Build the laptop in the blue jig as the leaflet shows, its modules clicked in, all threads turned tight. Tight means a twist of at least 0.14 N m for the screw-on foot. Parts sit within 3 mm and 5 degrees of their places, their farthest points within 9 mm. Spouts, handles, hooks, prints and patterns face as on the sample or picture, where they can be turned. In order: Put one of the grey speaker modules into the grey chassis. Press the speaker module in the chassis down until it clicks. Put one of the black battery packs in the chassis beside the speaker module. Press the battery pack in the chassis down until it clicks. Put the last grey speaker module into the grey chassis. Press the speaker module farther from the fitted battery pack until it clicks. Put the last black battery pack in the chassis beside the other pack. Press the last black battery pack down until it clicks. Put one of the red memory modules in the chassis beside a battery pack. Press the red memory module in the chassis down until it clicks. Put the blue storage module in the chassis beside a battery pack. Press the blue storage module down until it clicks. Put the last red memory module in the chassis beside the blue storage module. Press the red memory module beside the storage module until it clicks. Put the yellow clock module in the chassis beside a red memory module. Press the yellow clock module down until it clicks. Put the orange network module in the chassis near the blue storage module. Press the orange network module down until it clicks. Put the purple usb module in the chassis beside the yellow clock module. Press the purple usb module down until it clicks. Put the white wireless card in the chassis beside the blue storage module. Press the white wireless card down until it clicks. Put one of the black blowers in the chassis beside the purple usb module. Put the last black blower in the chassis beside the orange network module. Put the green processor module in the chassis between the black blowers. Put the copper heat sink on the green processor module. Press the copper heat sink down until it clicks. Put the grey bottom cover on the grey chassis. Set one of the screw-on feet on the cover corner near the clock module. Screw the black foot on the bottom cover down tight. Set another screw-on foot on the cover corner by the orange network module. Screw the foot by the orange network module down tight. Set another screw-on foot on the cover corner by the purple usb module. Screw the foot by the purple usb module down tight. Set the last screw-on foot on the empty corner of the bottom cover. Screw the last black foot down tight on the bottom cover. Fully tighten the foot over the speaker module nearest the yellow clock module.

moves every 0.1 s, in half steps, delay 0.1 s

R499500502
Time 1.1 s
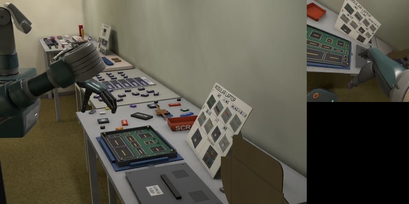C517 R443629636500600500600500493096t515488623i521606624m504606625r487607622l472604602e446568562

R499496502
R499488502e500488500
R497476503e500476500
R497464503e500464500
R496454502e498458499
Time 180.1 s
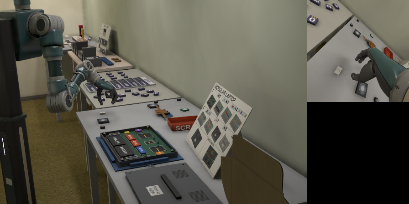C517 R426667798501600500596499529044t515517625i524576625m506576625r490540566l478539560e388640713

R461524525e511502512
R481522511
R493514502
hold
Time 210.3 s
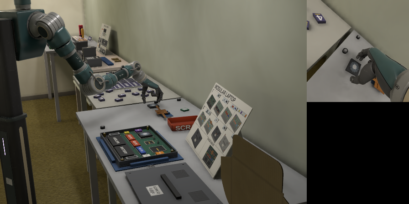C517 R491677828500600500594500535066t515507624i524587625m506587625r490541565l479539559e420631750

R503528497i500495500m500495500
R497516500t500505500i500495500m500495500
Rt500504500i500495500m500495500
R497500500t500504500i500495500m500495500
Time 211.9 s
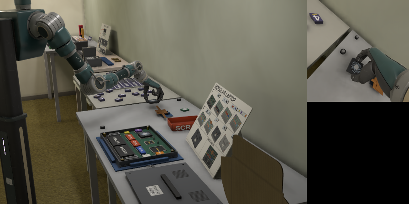C517 R491671826500600500594500534051t515514624i524579626m507579625r490541559l479539553e421631749

R488462403500498500500r500501498l500501498
R487476389500494500500
R488488388500488500500
R488494388500478500500r499501499l500501499
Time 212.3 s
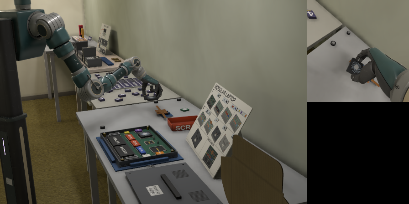C517 R489665805500600500592500538051t515514624i524579626m507579625r490541557l479540552e419634729

R487494389500472500500e499484371
R487494389500470500500
R488494397500472500500
R488494413500476500500
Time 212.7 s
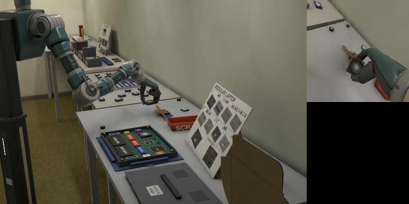C517 R487664784500600500583500556051t515514624i524579626m507579625r490542557l478541551e418630704

R490496436500482500500
R493498458
R496498476
hold
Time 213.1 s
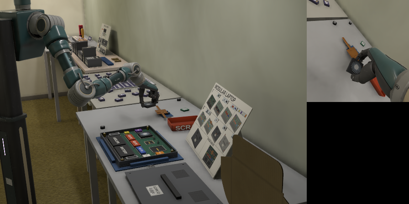C517 R486664774500600500578500563051t515514624i524579626m507579625r490542557l478541551e416626694

hold
hold
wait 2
B499494500
B497485501
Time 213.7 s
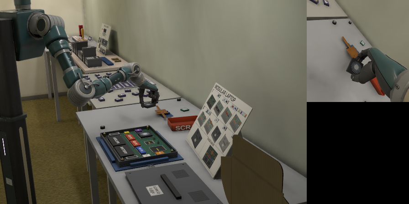C517 R486664774500600500578500562051t515514624i524579626m507579625r490542557l478541551e416626693

B494473502
B492464502
B491457502
B491454502
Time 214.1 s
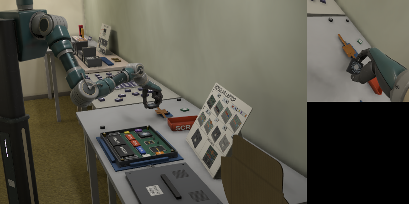C517 R493664766500600500578500563051t515514624i524579626m507579625r490542557l478541551e425626684

B491454502
B491456502
B492462502
B494470502
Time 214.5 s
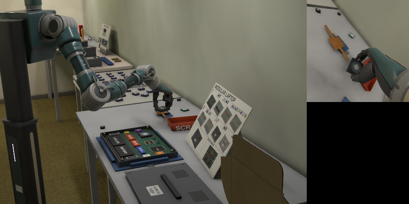C517 R506664753500600500577500563051t515514624i524579626m507579625r490542557l478541551e438626671

B496480501
hold
hold
hold
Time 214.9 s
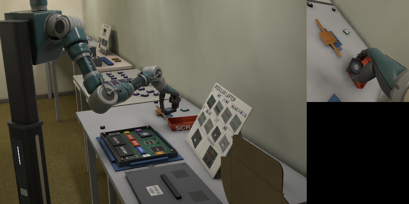C517 R511664748500600500577500563051t515514624i524579626m507579625r490542557l478541551e442626667

hold
hold
hold
hold
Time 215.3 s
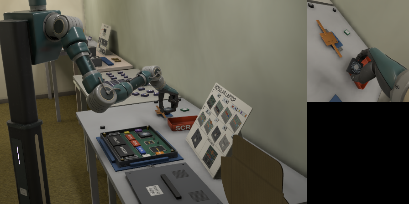C517 R510664749500600500577500563051t515514624i524579626m507579625r490542557l478541551e442626667

hold
hold
R500498487
R504500473500496500500
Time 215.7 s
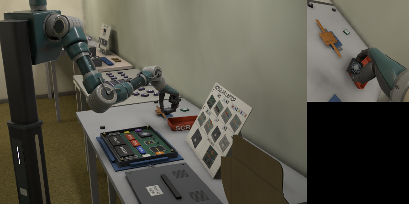C517 R510664748500600500577500563051t515514624i524579626m507579625r490542557l478541551e442625667

R510500444500484500500
R516502420500472500500
R520500398501462498500
R521500391501456498500
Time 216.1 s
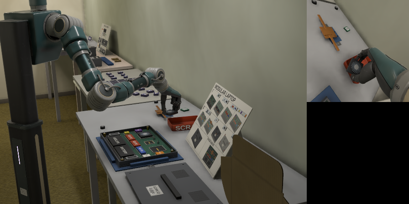C517 R513664736500600500568500573051t515514624i524579626m507579625r490542557l478541551e443616654

R518500386500454500500e506432435
R512500386500452500500e498450455
R501500388501452498500
R490500389501450498500
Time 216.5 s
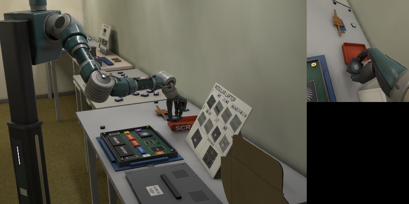C517 R517665713500600500541500591050t515514624i524579626m507579625r490542557l478541551e442605643

R475502387500450500500
R464502391500450500500
R453502395500452500500
R447502400498450499500
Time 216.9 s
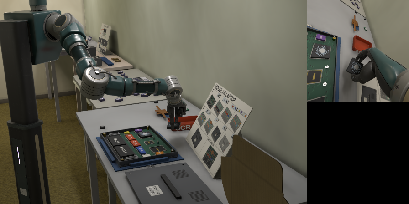C517 R513665691500600501509499600050t515514624i524579626m507579625r490542557l478541551e437602638

R440504403497450500500
R439508407497452500500
R446514420499462502500
R458520438499472502500
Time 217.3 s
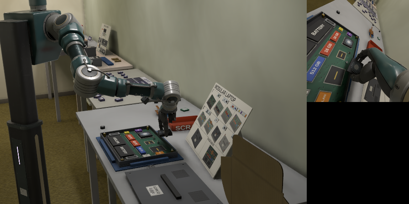C517 R502666671501600501476500597050t515514624i524579626m507579625r490542557l478541551e432598634

R473522463499484502500
R485522483e507498501
R493514497
hold
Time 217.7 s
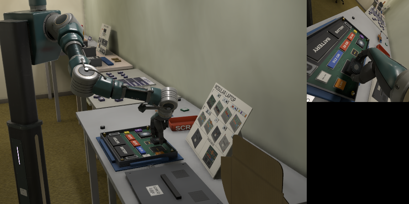C517 R498670664500600501467499594050t515514624i524579626m507579625r490542557l478541551e432598634

hold
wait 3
R501500506
hold
hold
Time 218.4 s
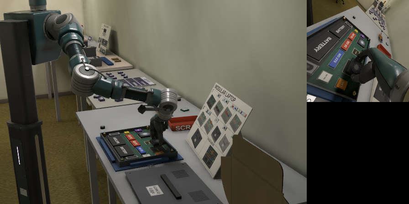C517 R497671664500600500467500594050t515514624i524579626m507579625r490542557l478541551e432598634

hold
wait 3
R496508502500498500500
R494518501
R494526501i501495499m499496500r500501499l500501500
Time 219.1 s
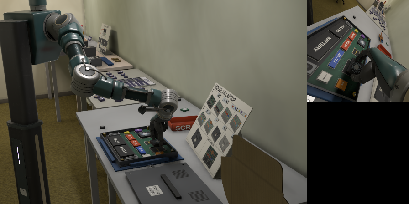C517 R497672664500600500466500594050t515514624i524579626m507579625r490542557l478541551e432599634

R496526502
R496520502
R496512502
R497508503
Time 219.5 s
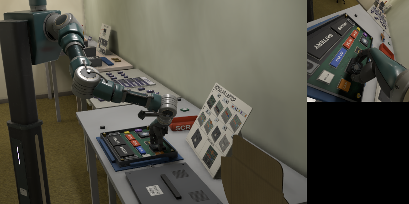C517 R497677664500600500466500594050t515514624i525579625m506579626r490543556l478542551e432601636

R499506502t500506500i499496500
R499504502t500502500i500499500m500499500
Rt500500499i500501500m500501500
Rt500499500i500502500m500502500
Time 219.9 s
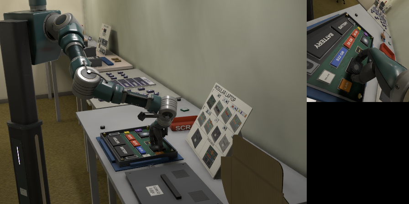C517 R497678664500600500466500594053t514512624i525580625m506580626r490543556l478542551e433601636

Rt500499500i500502500m500503500
Rt500498500i500503500m500503500
Rt500497500i500503500m500504500
Rt500496500m500504500
Rm500504500
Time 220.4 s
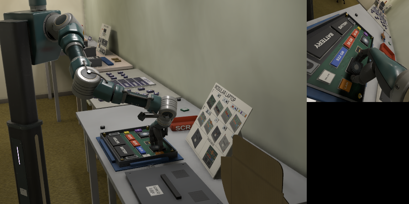C517 R497678664500600500466500594058t514510624i525583625m506583625r490543556l478542551e433601636

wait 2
Rm500501501
R499498502
R499490502
R499482502t500501500
